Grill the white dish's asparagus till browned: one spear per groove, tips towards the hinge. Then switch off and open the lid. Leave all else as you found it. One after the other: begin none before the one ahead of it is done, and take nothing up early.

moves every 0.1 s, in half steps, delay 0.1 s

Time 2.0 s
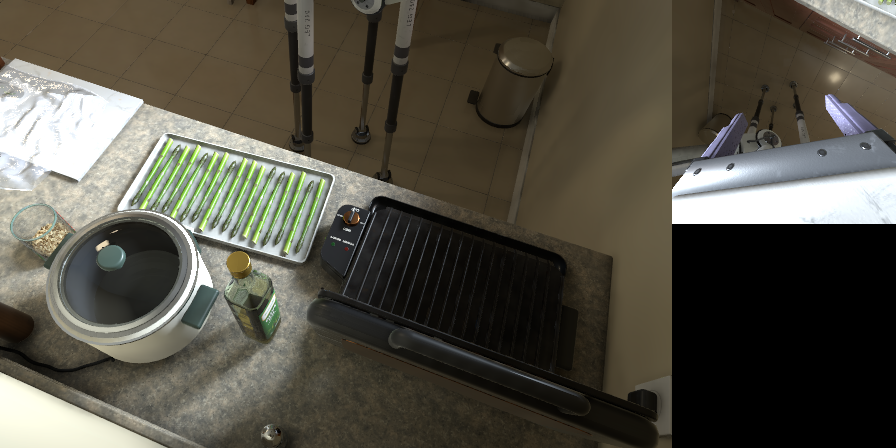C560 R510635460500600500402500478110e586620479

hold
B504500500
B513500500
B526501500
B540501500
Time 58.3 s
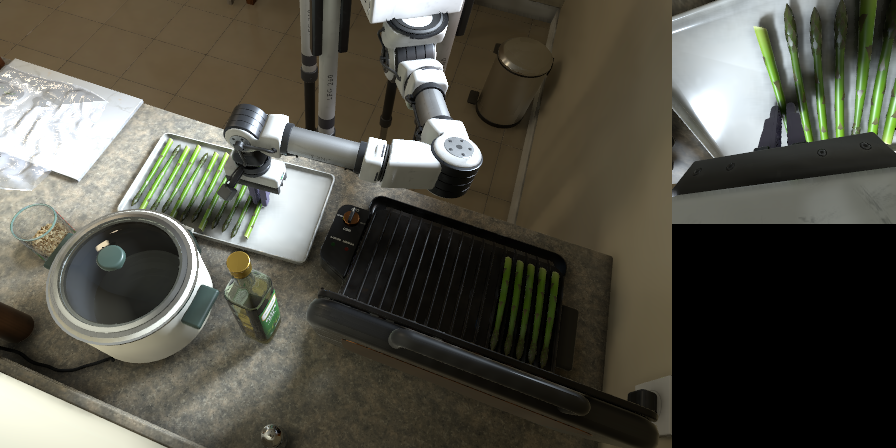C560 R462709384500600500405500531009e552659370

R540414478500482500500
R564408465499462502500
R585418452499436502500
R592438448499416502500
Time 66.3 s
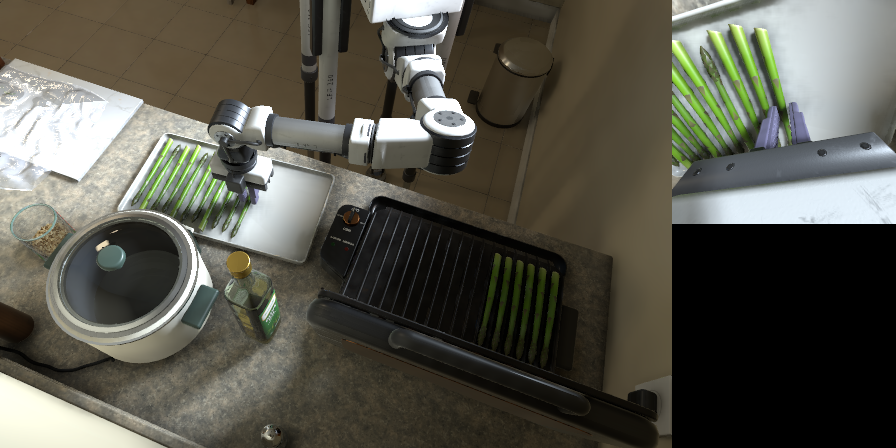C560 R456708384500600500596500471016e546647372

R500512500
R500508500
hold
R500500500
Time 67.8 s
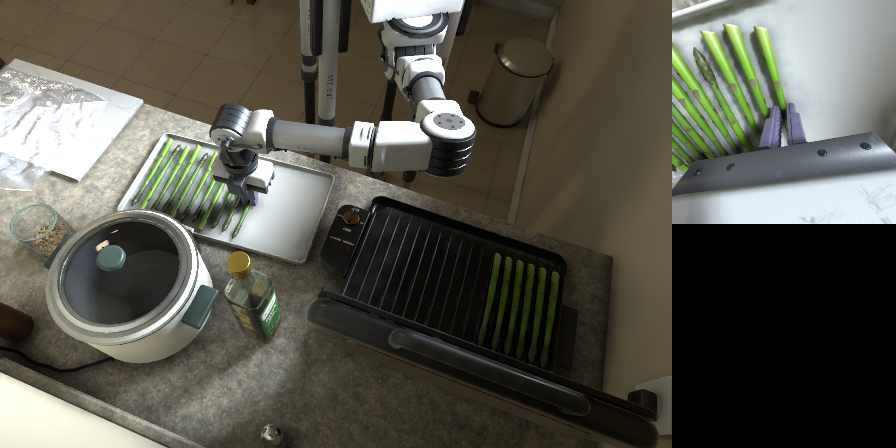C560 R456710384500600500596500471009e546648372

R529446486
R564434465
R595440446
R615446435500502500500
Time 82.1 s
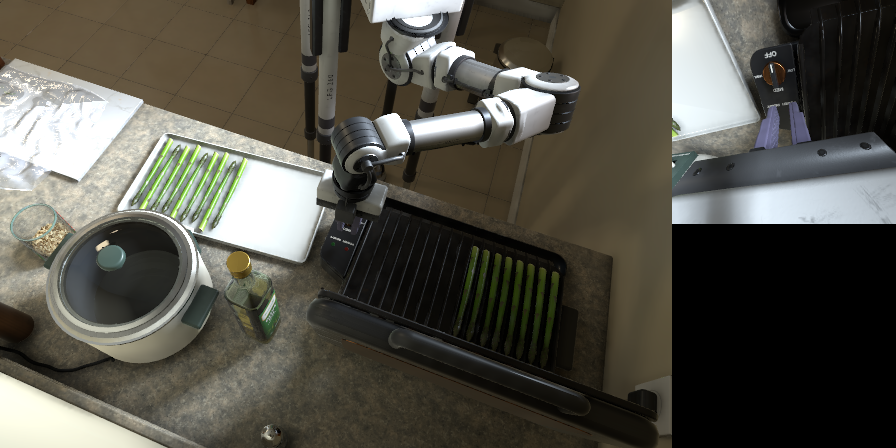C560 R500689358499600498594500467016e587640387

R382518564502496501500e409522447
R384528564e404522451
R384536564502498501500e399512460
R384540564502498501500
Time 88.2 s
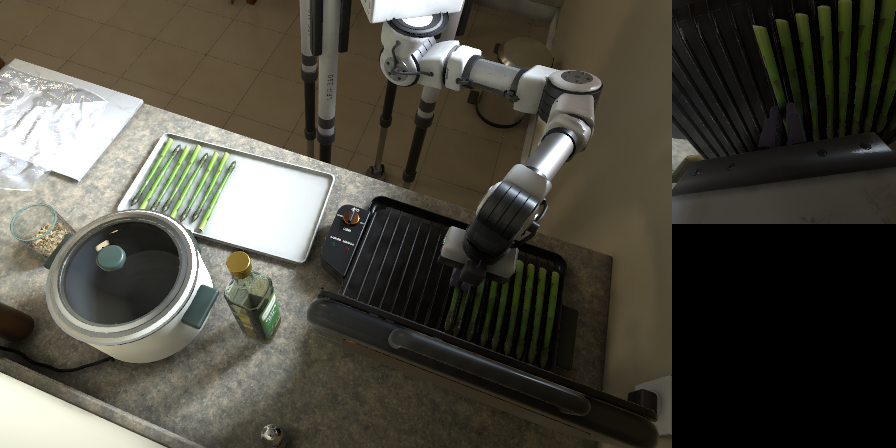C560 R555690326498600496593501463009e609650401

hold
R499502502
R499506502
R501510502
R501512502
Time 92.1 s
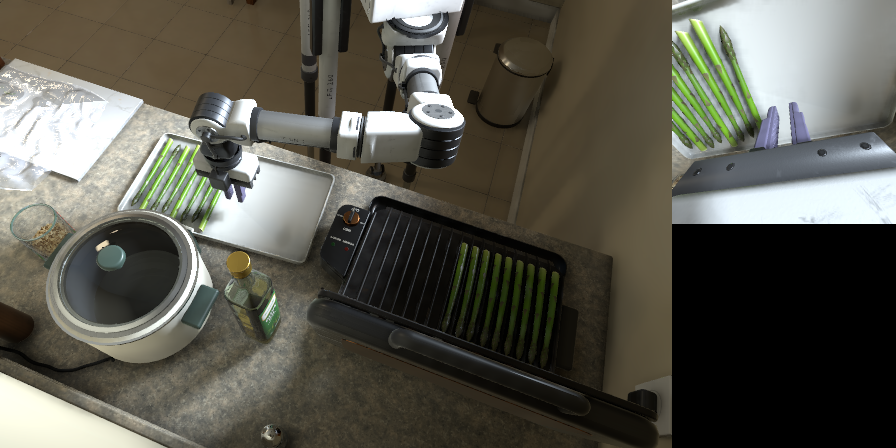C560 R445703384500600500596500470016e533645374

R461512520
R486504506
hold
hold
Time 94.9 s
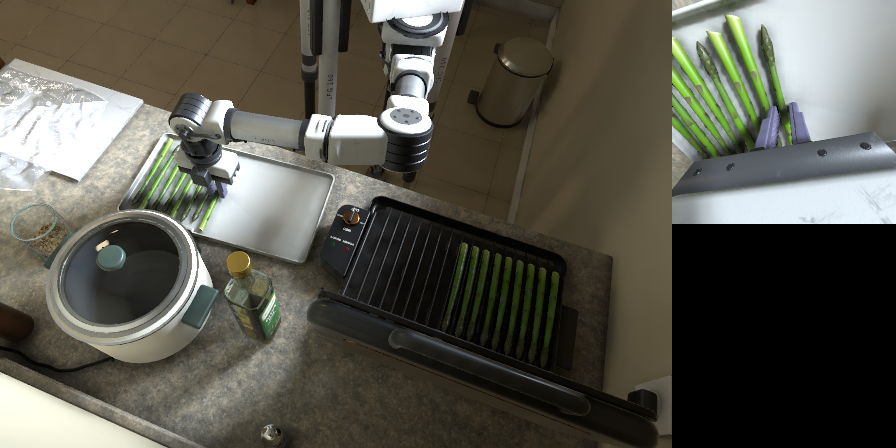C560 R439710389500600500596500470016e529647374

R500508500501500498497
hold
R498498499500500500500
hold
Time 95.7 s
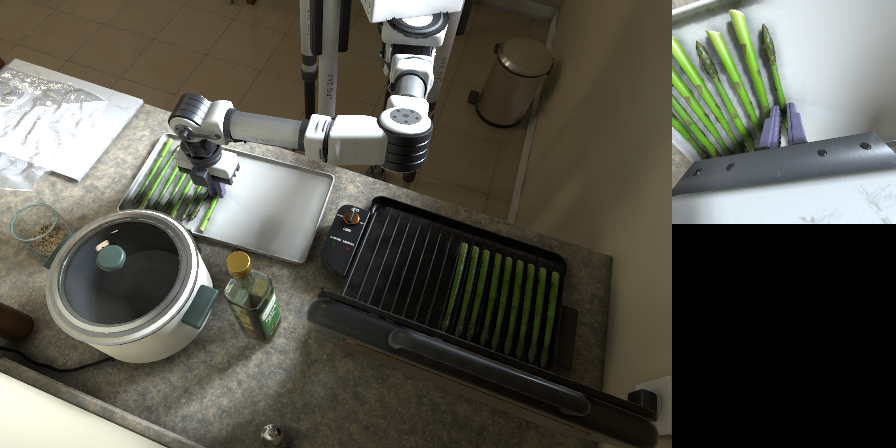C560 R439710389500600500596500470010e529647374

R500502500500500500504
hold
hold
hold
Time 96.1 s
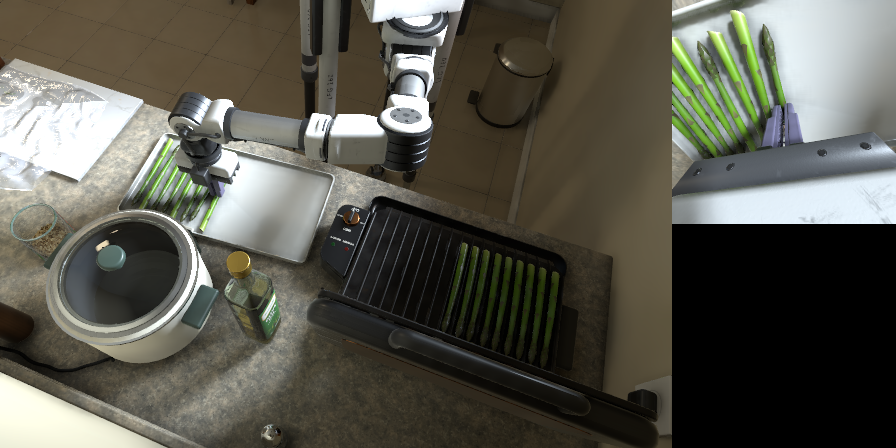C560 R439709389500600500596500470008e529647374

hold
R500506500
R500508500500500500497
hold
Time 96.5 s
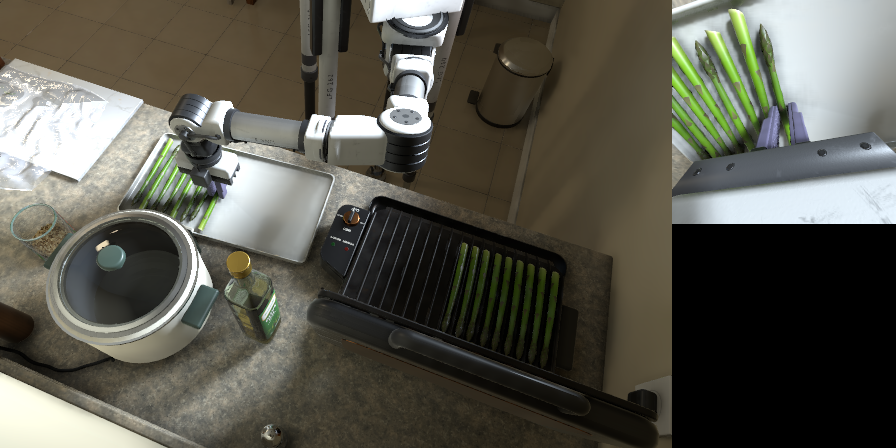C560 R439711389500600500596500470014e529647374

hold
hold
R500500500500500500497
hold
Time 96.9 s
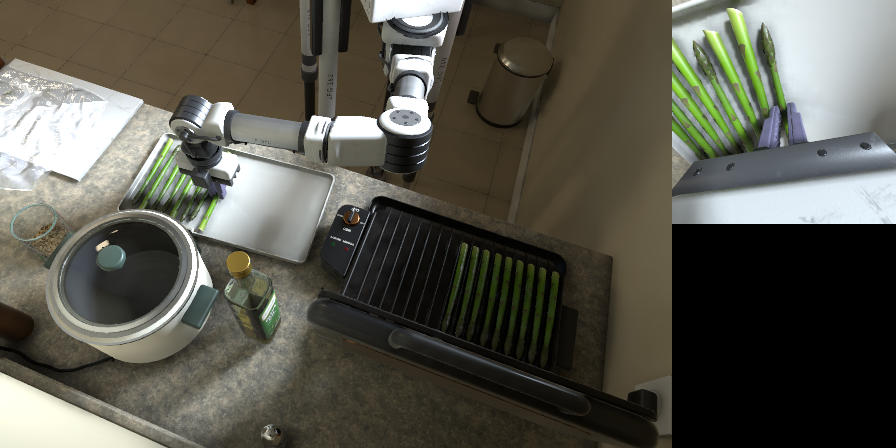C560 R439711389500600500596500470010e529647374

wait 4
R510474495
R525448486500504500500
R559434469500522500500
R588438455500544500500
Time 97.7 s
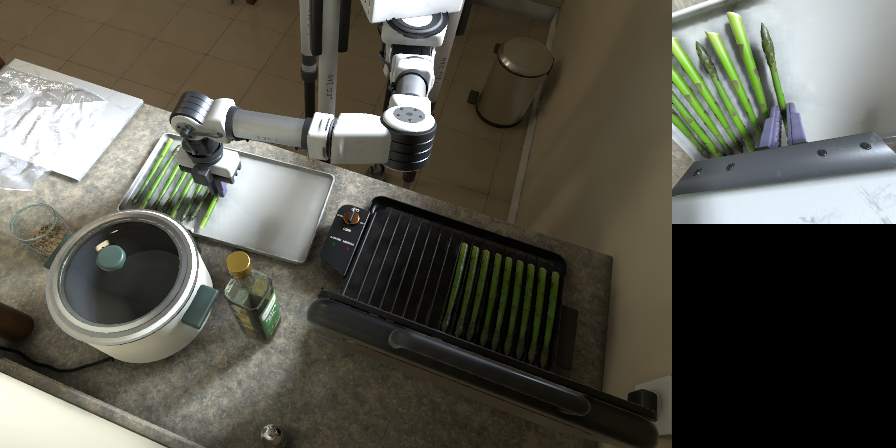C560 R442704387500600500595500468009e534644374

R603446447500570500500
R601450446498588499500
R596458449499598498500
R596462449497600497500
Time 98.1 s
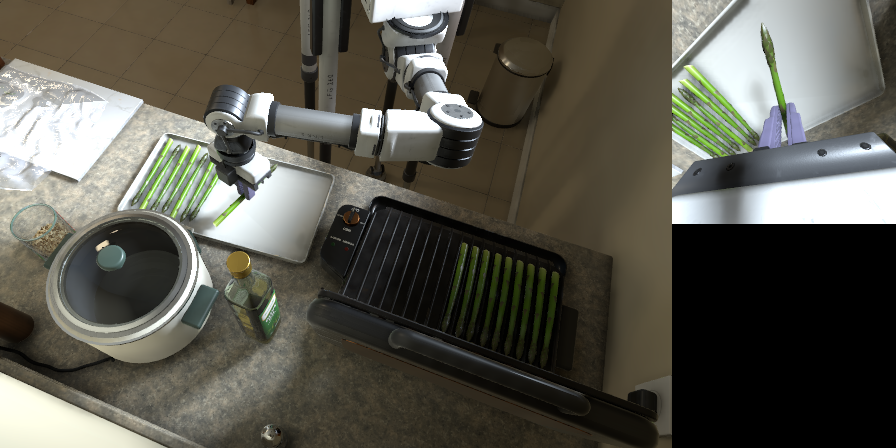C560 R464692376499600499561500421009e555645374

R598470449497600497500e582534503
R600476448497600497500e588522513
R601486446499602498500e587508523
R602492444499602498500e587496531
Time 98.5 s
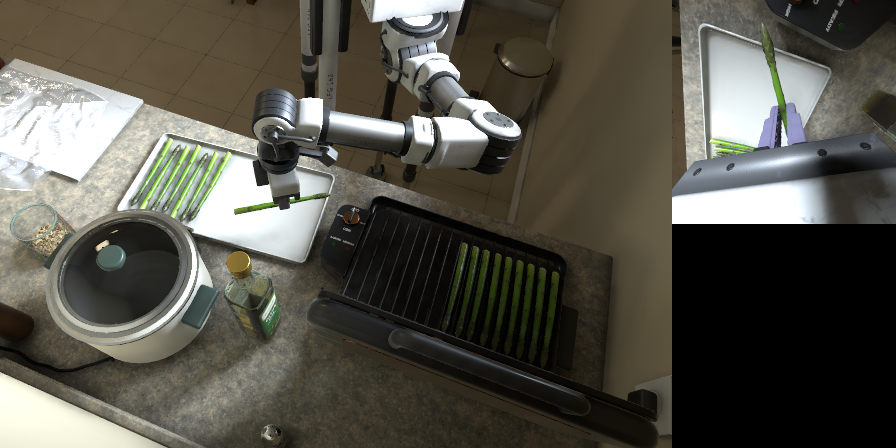C560 R481687366499600498506498400009e572649376

R601496446497600497500e584500535
R601498446497600497500e580494540
R601500446497600495500e572502538
R604500445497600495500e567494542
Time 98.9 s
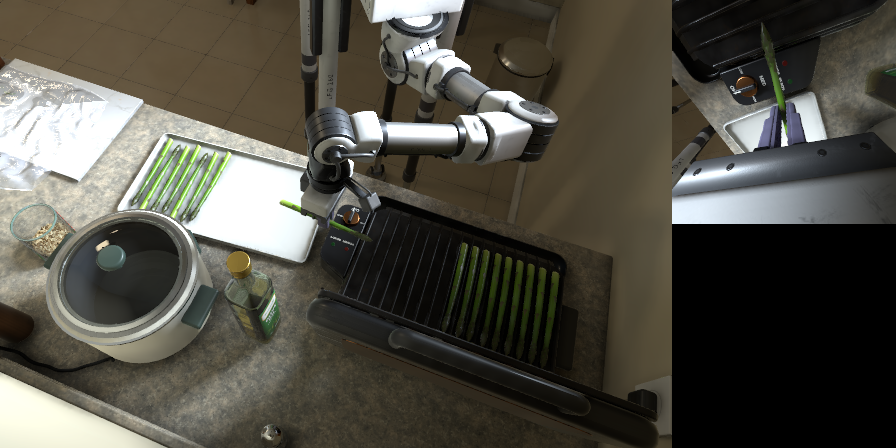C560 R501687355498600497441497420009e589649384

R604502445497600497500e562506539
R604500445497600497500e558496544
R601500446497602495500e550508535
R604502445495600494500e544502536
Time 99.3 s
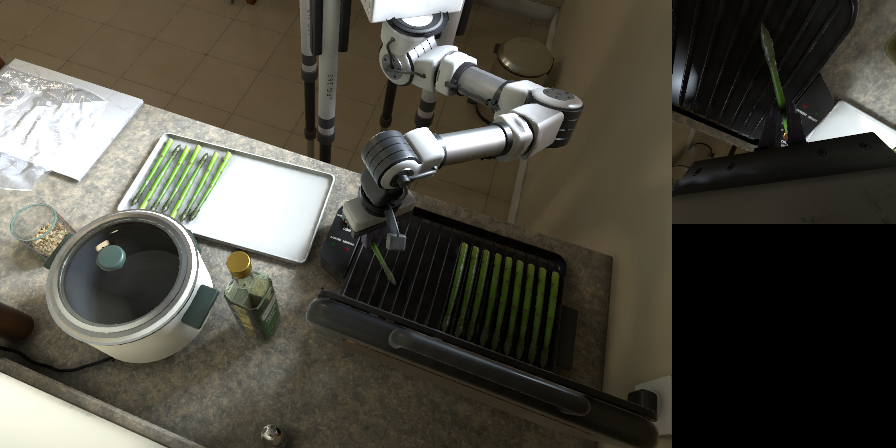C560 R522687344498600497403497475009e600649392

R608504442495590494500e540504535
R613508441497574497500e537510531
R596514449499546498500
R571520462499522498500
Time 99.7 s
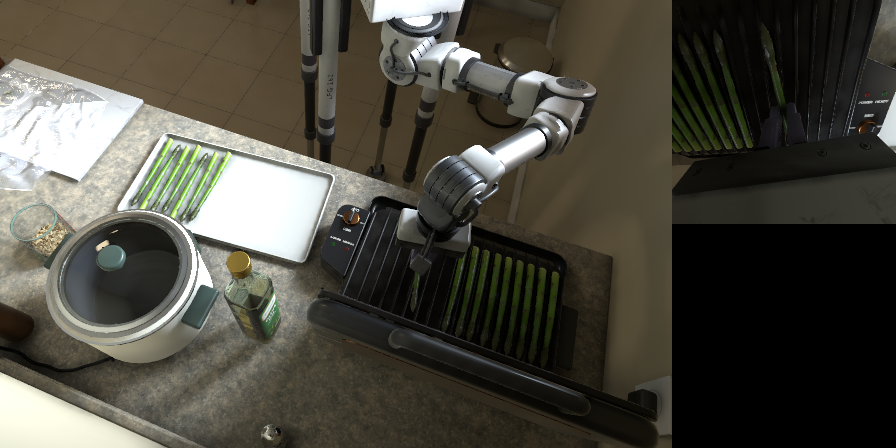C560 R545688331497600496406499534009e607652398

R537516480
hold
R500500500500500500500
hold
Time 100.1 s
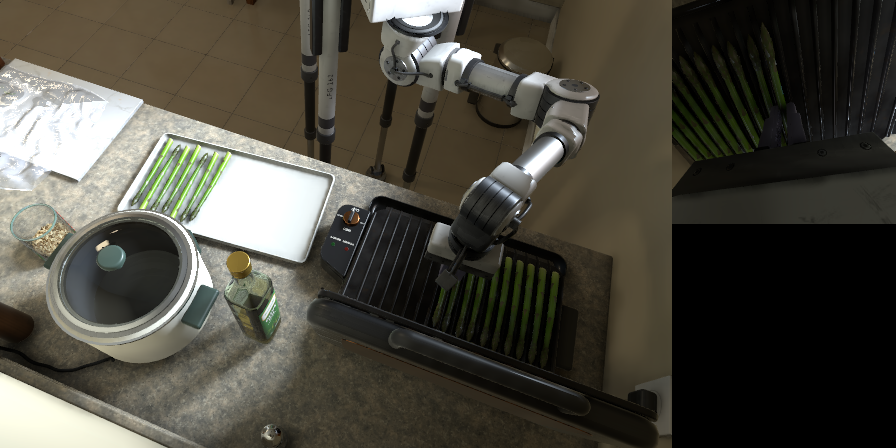C560 R550690329498600495407500537009e609653399

hold
R498502499
R498506499500498500500
R498510499
R500510500500498500500
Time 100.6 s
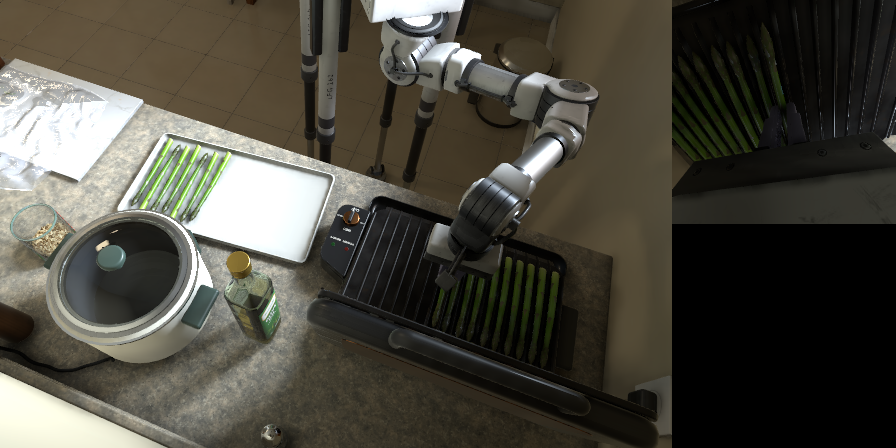C560 R550691329498600495407500536009e609654398

R500510500
R500510500
R500512500
R500512500
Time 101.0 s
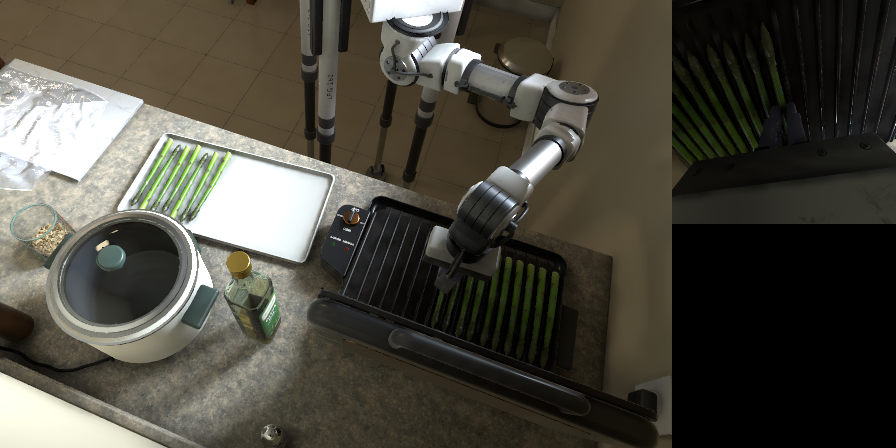C560 R550693329498600495407500536009e609655398

R500508500500500500504
hold
hold
R500500500
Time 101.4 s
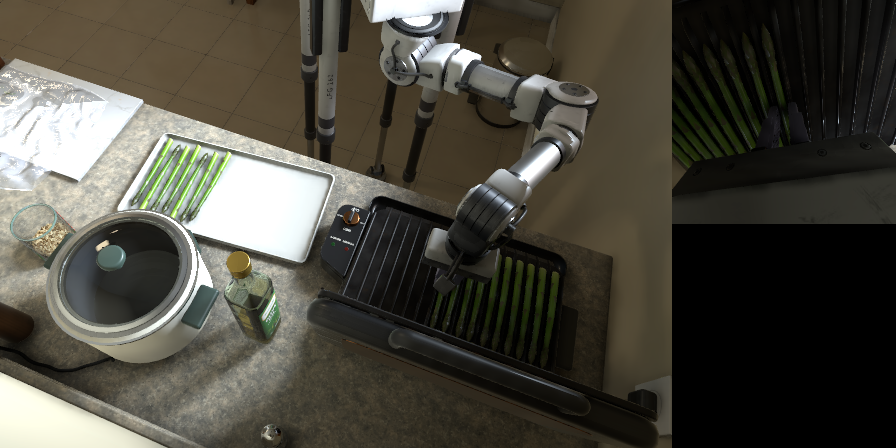C560 R550695329498600495407500536013e609655398

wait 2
R485480508
R465462519
R431464538
R401484555
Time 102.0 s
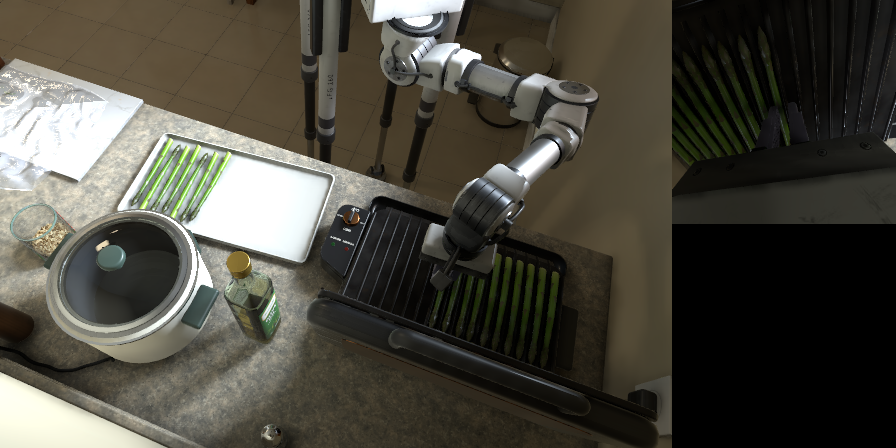C560 R545690331498600495407500536013e607652397

R383496566
R379500567502500501500
R378500569
R378500569502498499503
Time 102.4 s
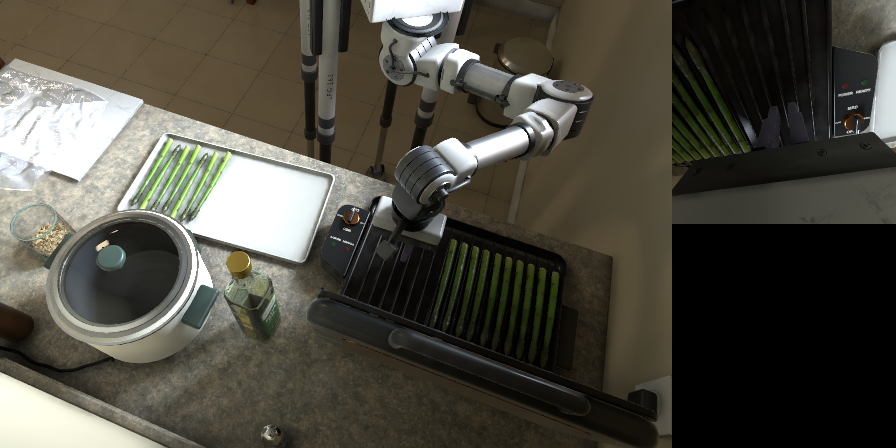C560 R523689344498600496407500536013e599648391

R380500569502498499500
R380502567
R380508567504500501500
R380514567
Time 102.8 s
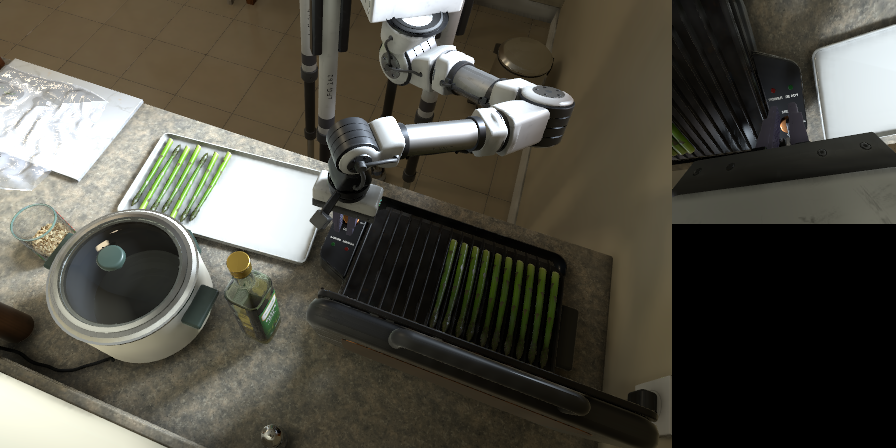C560 R499689358499600497406501535016e584644383

R380522567
R383526566
R384530564502500501500
R384534564
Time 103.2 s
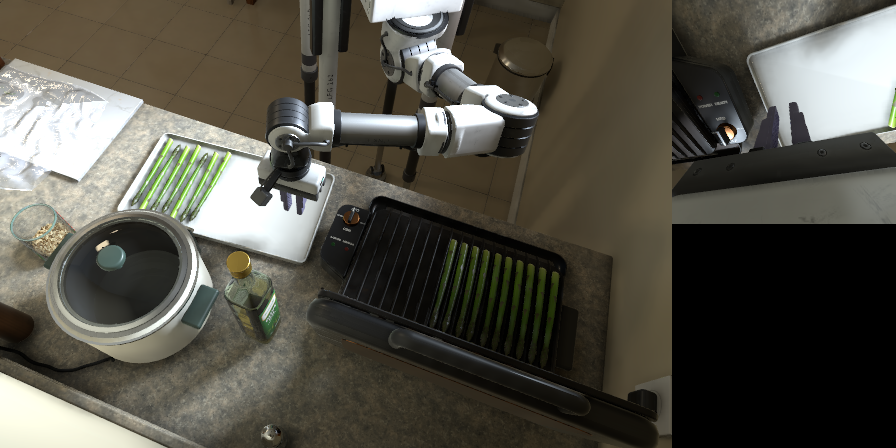C560 R475693372500600498406500535016e563642376

R383534566502500501500
R383534566502498501500
R385534565
R388534561
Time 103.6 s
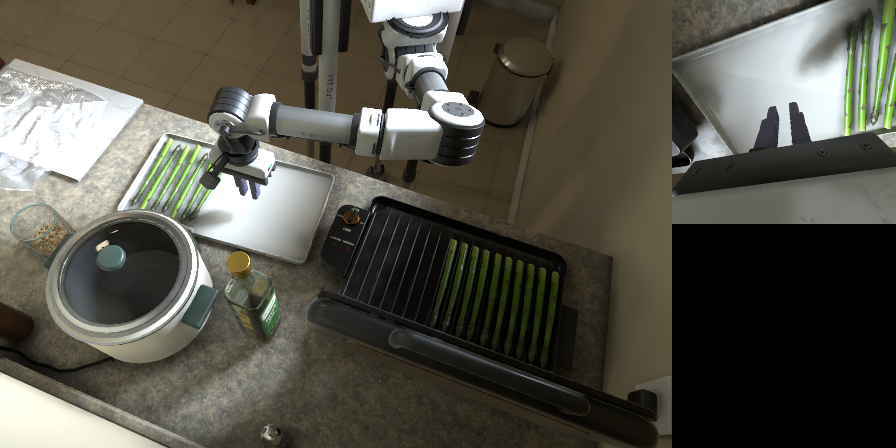C560 R449701387500600500406500534016e539644373

R408528552
R430520540
R460510522
hold
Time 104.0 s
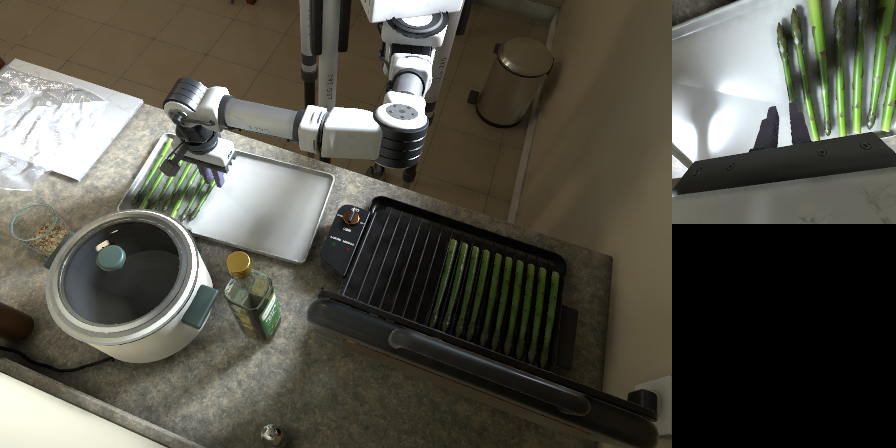C560 R435706395500600500406501534016e523646375

hold
hold
hold
hold
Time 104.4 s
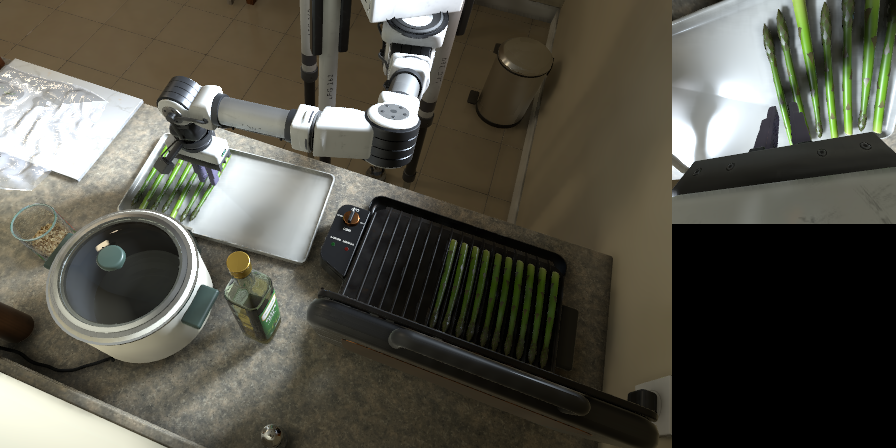C560 R434706395500600500406500534016e523646375

R502504499500502500500
R503506497
R506508495500502500500
R504508495500502500500
R503510497
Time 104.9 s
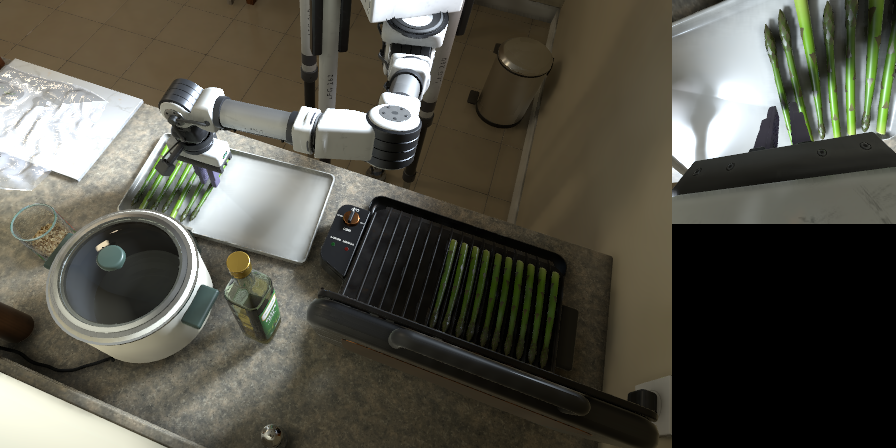C560 R435707394500600500406500535016e524647375

R501510498
R502510501
R502508501
R502510499
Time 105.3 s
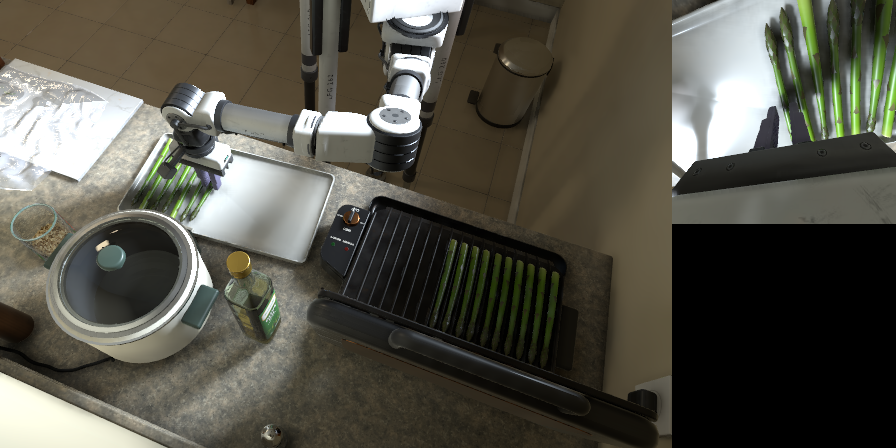C560 R435709394500600500407500535016e524648374

R501510498
hold
R500500500
hold
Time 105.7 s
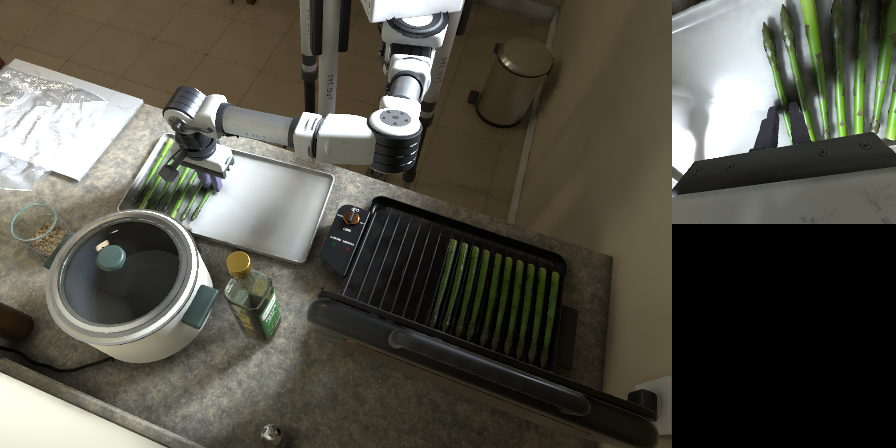C560 R436710394500600500406500535016e524648374

R500494500
hold
hold
hold
hold
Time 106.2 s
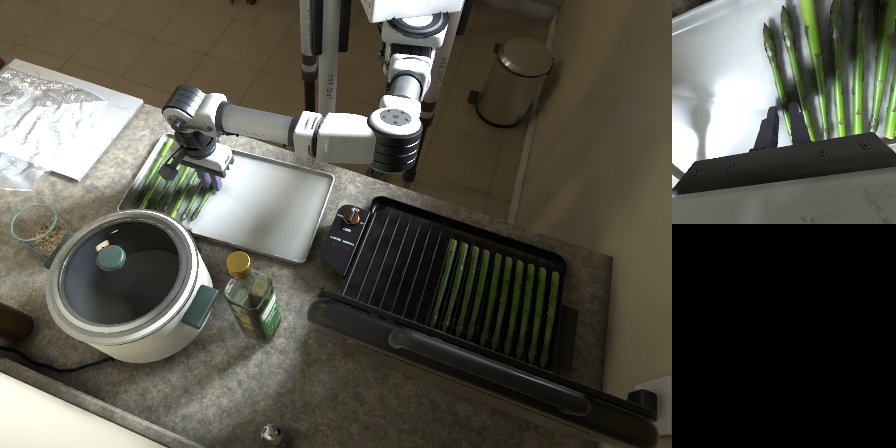C560 R436710394500600500406500535016e525648374

R502500499502502501500
hold
R504502499
R502506501
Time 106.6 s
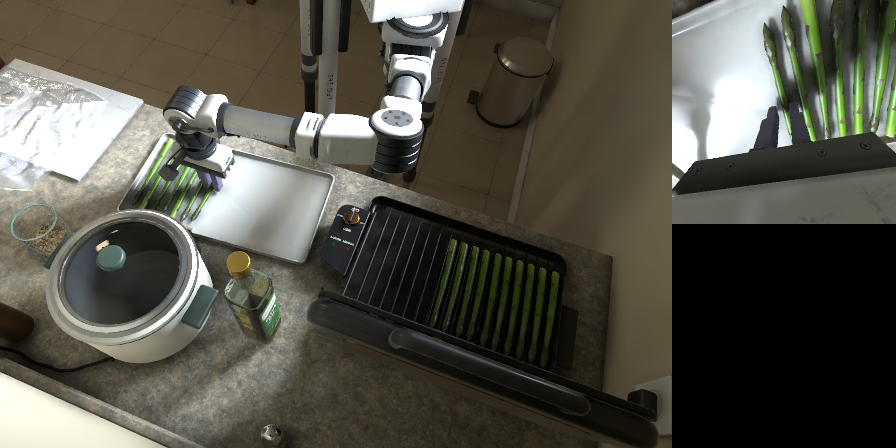C560 R436709394499600500407499536017e525648374

R502508501500500500497
hold
hold
R500498500500500500497
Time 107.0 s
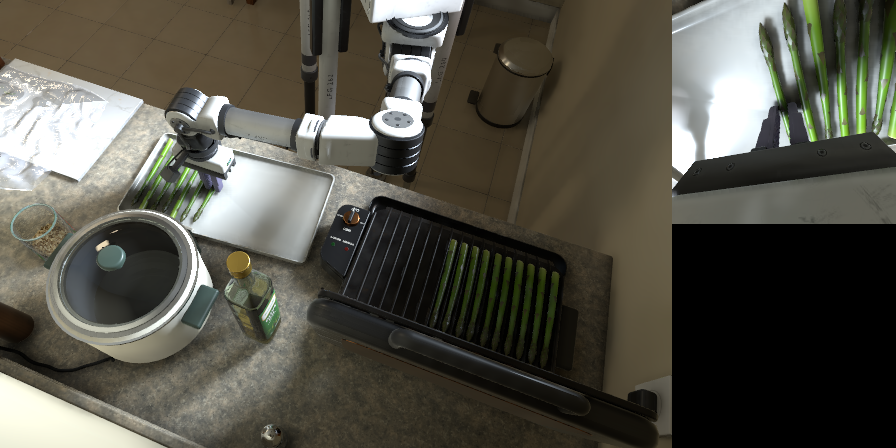C560 R436710394499600500407499536011e526649374

hold
R500500500500500500497
R500500500
hold
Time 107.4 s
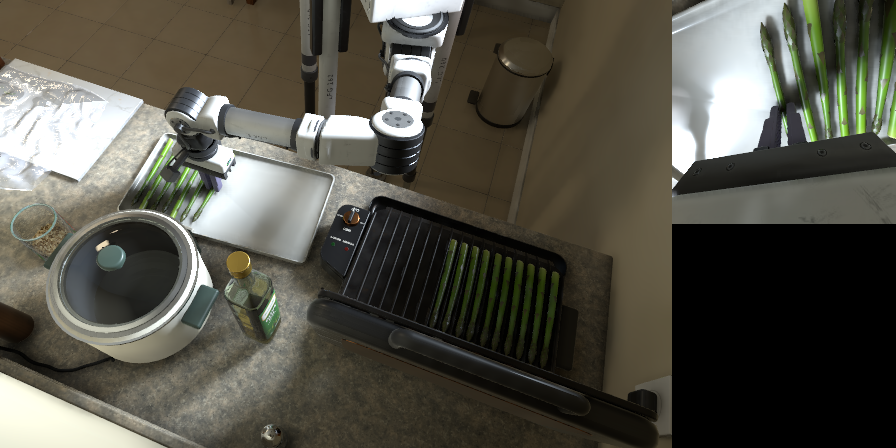C560 R436710394499600501407499536009e526649374

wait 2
R512474493
R530450484
R567444461
R600456442
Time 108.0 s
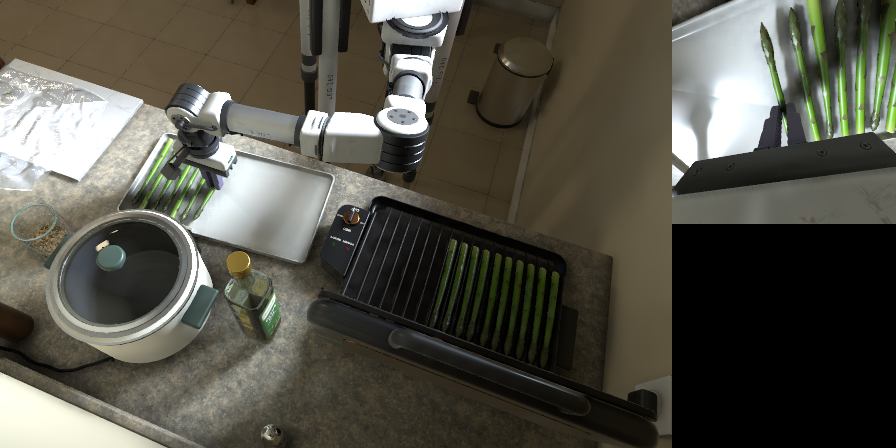C560 R442703391499600500407499536009e532645374

R620464431498500499500
R623464429
R622466431
R623466429
